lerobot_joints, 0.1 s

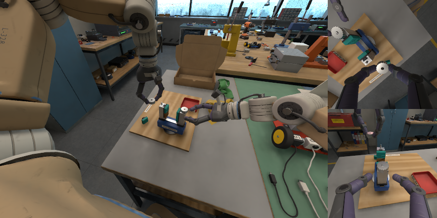R joints 87 -2 -84 56 -41 26 152, 460 164 151, -7 87 -50, 100 8 0, 47, tips 0 -32 146, 0 32 147. L joints 142 34 -131 100 -74 37 121, 398 318 199, 0 0 -100, -90 44 0, 24, tips 0 21 146, 0 -20 146. Torso joints 443. Base. Head 34 41. Camera 97 50 500, 62 42 -66, 57 -82 0
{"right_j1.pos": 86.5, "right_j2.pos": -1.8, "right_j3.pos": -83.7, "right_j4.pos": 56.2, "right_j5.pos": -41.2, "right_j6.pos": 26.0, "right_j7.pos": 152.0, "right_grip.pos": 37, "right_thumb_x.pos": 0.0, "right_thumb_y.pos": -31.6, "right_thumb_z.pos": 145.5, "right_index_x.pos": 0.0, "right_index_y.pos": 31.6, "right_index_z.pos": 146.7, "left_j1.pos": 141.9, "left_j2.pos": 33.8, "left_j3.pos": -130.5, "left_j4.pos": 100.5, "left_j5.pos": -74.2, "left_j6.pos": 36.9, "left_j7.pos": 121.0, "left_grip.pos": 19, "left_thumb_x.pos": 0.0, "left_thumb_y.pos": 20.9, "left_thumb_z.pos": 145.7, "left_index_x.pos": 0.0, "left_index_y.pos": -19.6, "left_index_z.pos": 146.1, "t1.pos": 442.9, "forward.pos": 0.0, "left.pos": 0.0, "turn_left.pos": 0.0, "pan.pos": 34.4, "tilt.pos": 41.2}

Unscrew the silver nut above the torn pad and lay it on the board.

{"right_j1.pos": 88.3, "right_j2.pos": 2.8, "right_j3.pos": -84.5, "right_j4.pos": 61.2, "right_j5.pos": -40.7, "right_j6.pos": 27.3, "right_j7.pos": 154.4, "right_grip.pos": 37, "right_thumb_x.pos": 0.0, "right_thumb_y.pos": -31.7, "right_thumb_z.pos": 145.5, "right_index_x.pos": 0.0, "right_index_y.pos": 31.1, "right_index_z.pos": 146.7, "left_j1.pos": 140.6, "left_j2.pos": 38.0, "left_j3.pos": -132.7, "left_j4.pos": 108.4, "left_j5.pos": -70.0, "left_j6.pos": 31.4, "left_j7.pos": 105.9, "left_grip.pos": 7, "left_thumb_x.pos": 0.0, "left_thumb_y.pos": 11.5, "left_thumb_z.pos": 142.6, "left_index_x.pos": 0.0, "left_index_y.pos": -5.9, "left_index_z.pos": 141.3, "t1.pos": 443.0, "forward.pos": 0.1, "left.pos": 0.0, "turn_left.pos": 0.0, "pan.pos": 34.4, "tilt.pos": 41.2}
